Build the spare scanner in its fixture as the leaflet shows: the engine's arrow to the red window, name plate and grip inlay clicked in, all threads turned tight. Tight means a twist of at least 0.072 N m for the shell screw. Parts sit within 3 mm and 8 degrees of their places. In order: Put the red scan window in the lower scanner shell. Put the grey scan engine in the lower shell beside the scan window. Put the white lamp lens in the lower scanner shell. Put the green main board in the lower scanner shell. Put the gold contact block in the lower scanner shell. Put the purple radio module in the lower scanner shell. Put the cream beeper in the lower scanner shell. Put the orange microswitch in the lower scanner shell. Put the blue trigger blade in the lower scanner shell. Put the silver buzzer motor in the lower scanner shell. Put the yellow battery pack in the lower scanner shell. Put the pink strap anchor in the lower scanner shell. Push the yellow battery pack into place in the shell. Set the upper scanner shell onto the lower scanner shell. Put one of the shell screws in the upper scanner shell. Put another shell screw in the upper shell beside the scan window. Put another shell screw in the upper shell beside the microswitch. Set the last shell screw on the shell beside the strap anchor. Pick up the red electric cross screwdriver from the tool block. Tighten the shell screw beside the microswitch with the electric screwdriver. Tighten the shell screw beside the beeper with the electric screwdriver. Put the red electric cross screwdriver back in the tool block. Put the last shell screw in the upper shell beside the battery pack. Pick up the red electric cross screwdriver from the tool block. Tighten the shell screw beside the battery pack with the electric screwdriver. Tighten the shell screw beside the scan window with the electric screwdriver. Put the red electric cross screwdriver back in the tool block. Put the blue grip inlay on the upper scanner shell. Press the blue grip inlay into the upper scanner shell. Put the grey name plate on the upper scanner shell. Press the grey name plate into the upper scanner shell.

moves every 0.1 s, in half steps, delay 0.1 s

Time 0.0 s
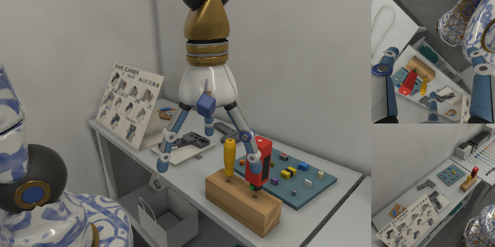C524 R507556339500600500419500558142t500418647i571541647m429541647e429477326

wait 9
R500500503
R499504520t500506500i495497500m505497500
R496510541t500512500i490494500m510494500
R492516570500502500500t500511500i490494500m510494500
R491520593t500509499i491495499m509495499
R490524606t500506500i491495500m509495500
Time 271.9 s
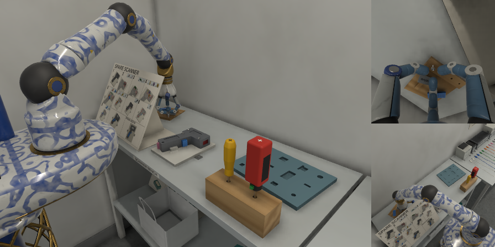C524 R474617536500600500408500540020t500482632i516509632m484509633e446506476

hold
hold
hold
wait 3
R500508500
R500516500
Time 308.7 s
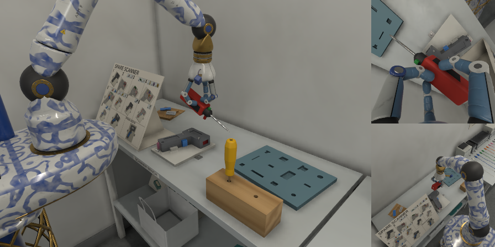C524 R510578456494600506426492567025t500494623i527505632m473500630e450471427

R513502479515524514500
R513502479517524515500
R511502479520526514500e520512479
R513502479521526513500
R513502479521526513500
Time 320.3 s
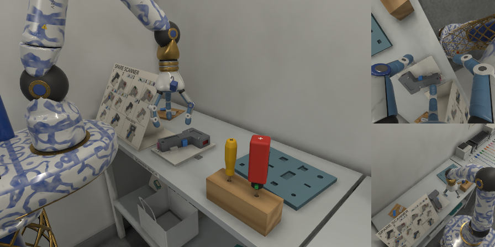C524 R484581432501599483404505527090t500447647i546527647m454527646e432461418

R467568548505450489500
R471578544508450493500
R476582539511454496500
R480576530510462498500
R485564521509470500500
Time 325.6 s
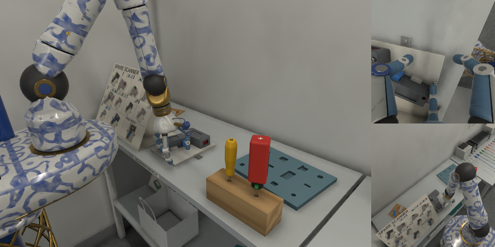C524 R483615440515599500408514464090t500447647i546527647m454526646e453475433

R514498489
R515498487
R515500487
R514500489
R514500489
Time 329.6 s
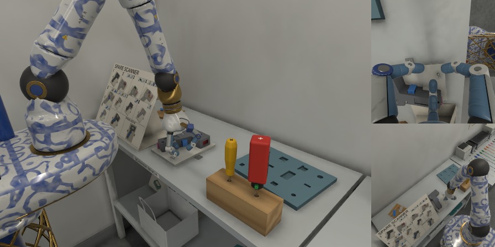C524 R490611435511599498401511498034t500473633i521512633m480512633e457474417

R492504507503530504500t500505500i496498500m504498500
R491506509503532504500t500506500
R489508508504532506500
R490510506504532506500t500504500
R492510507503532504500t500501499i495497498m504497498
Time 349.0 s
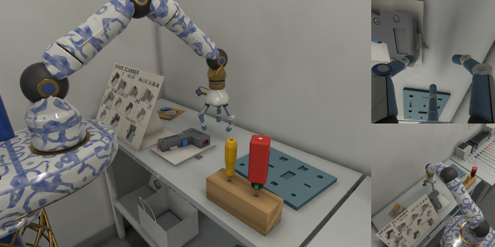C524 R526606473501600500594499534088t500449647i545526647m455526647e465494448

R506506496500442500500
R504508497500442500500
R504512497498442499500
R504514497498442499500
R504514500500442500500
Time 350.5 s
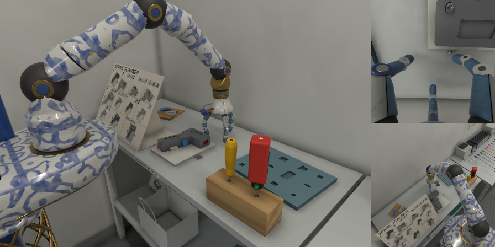C524 R529615472501600499479502598089t500448647i546526647m454526647e475501438

hold
hold
hold
R499512497
R497524496
R497524496
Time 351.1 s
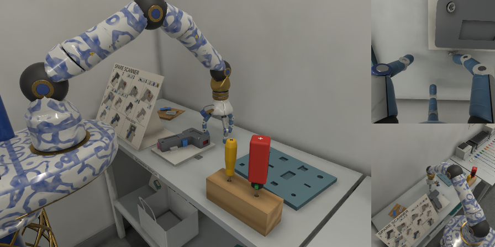C524 R529617471501600498479502598089t500448647i546526647m454526647e475502438

R499518497
R505510498
R513502496
R516500495
R519500494
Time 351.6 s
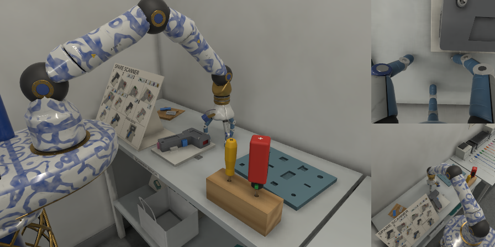C524 R530620470501600498479502598090t500448647i546526647m454526647e477505439

R521500495
R521500493
R521498493
R521500493
R522500491
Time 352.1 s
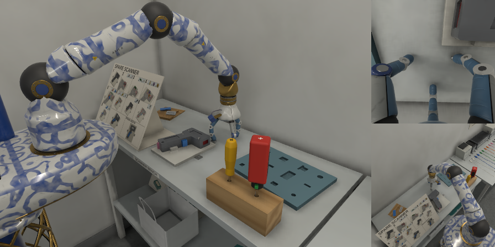C524 R537620469501600498479502598090t500448647i546526647m454526647e479509437

R522500491
R521500493
R521500495
R523498494
R521498493
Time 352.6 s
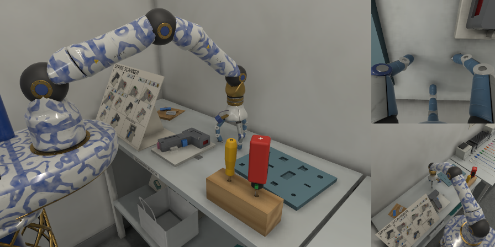C524 R542620467501600498479502598090t500448647i546526647m454526647e481512436

R520500492
R519498494
R510488498
R499480502
R495484502
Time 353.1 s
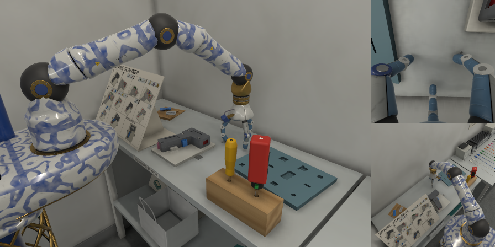C524 R546618466501600498479502598090t500448647i546526647m454526647e483515435

hold
hold
hold
hold
R500498500500498500500t500505500i495498500m505497500
R497498501500494500500t500511497i490495498m510495497
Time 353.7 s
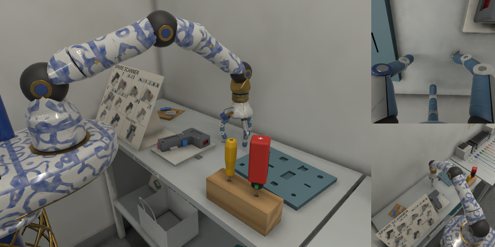C524 R546617466502600498479502598088t500448647i546526647m455526647e482513435

R496498500502488501500t500512495i490494496m510494496
R495498502502482501500t500511492i490494492m511494492
R494496504500474500500t500511489i489494487m511494488
R492496503500470500500t500512490i490494490m510494490
R489496504500468500500t500509494i490494494m509495494
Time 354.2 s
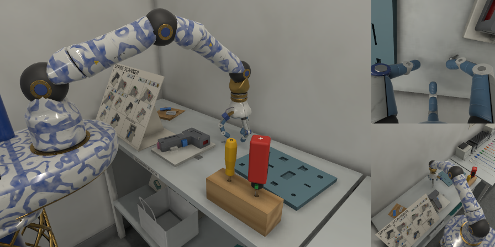C524 R544616466501600499460501592048t500468635i528516634m472516634e482512434

R489496504500468500500i491494498m509495498
R491496504500468500500i490494500m510495500
R489498504500468500500t500502500i495498500m505497500
R489500504500468500500t500505500i496498500m504497500
R489502504500468500500t500507500
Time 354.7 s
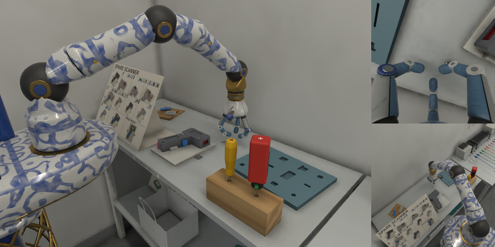C524 R541616468501600499434501575028t500474633i518510633m482510633e482510432

R489504504500468500500
R487504503502468501500t500504500
R488504505502468501500t500501499i496498498m504498498
R488506505500468500500t500501500i499500500m500501500
R487508504500468500500t500501500m500501500
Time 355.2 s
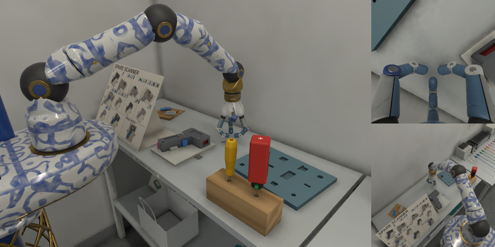C524 R538617469501600500414501551020t500480632i515509632m486508632e482509430

R487508504500466500500
R487510503500466500500i501500500
R488510505500470500500i501500500
R489508504500474500500
R492506503500480500500
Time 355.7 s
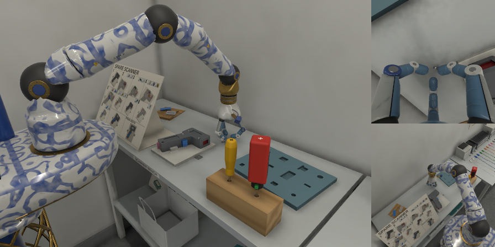C524 R535619470500600500403500526021t500481633i516509632m485510632e482510429

R495504502500486500500
R496502503500492500500
R497500501
hold
hold
hold
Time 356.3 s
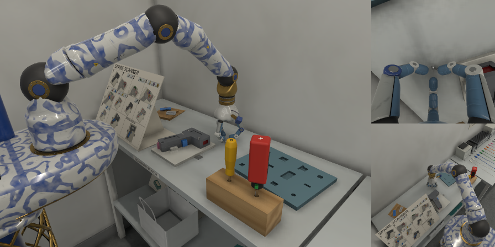C524 R534620470500600500401500517021t500481633i516509633m485510632e482510429

hold
R500508500500492500500
R500518500502486501500
R500522500502488501500
R500520500500494500500
R500514500
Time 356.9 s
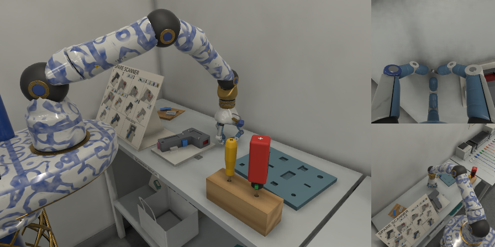C524 R534624470500600500400500509021t500481633i516509633m485510632e483512429

R500506500
hold
hold
R500502500
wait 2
R500502500t500503500i498499500m502498500
Rt500505500i496498500m504497500
hold
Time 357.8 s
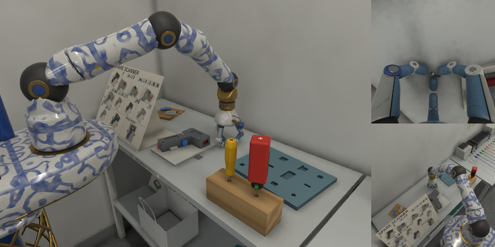C524 R534626470500600500400500509019t500483632i515509632m485509632e484514429

R498502499t500504500i496498500m504497500
Rt500504500i496498500m504498500
R500502500m504498500
Rt500504501i496498501m504498501
Rt500504501i497498501m504498501
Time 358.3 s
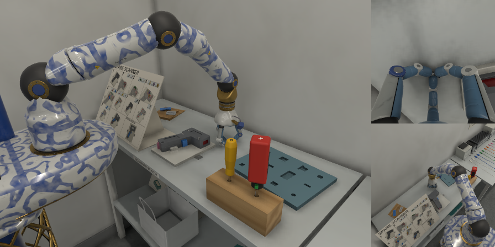C524 R534626470500600500400500509006t500489632i510506632m491505632e484514429

Rt500499500i500499500m501500500
Rt500501498i498498497m503498497
Rt500502497i496497496m504497496
R500494500t500504498
R500486500
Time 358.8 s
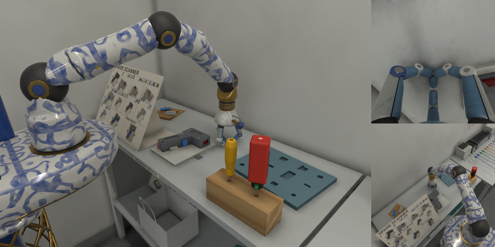C524 R534626470500600500400500509003t500490632i508505631m493505632e484514429

R500482500i497498498
R500480500
R500478500
R500478500
R501486498
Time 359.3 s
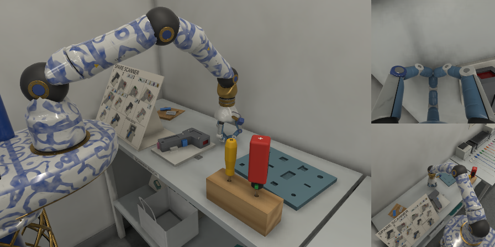C524 R534621470500600500400500509003t500490632i508505631m493504632e483511428

hold
R500500500
hold
hold
hold
R500484500
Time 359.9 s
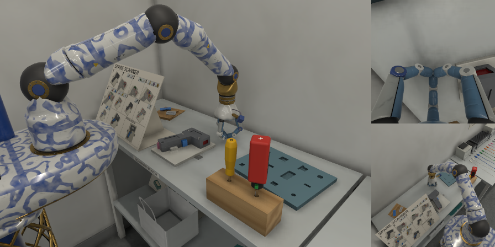C524 R534619470500600500400500509003t500490632i508505631m493504632e483510428

R498466499500502500500
R486452493500514500500
R476448486499528502500
R465464480499542502500
R456486476499550502500
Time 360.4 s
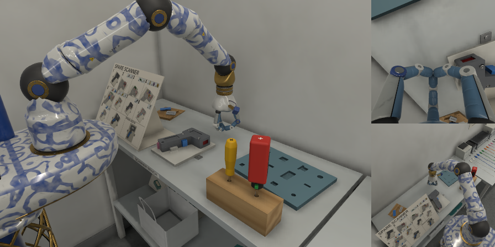C524 R530609468500600500403500524003t500490632i508505631m493504632e479502426

R454496475499552502500
R454498475499554502500
R455500473499554502500
R459502475499548502500
R472508484499532502500
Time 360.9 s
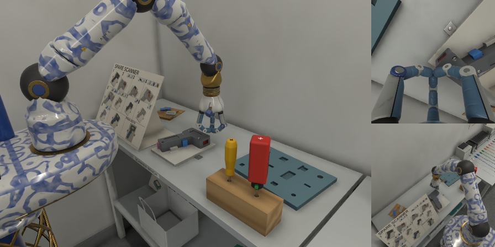C524 R518608461500600501426500568003t500490632i508505631m493504632e472490426

R486516493499516502500
R495512497499506502500
hold
hold
hold
